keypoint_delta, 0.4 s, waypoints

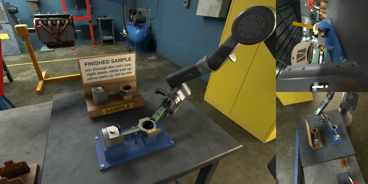R 71 410 463, -65 15 -74, -12 94 30, 14. Base. Camera 465, 0 52 85, 100 -1 0

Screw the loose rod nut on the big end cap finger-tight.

R502491495501507496491528521 B500500500
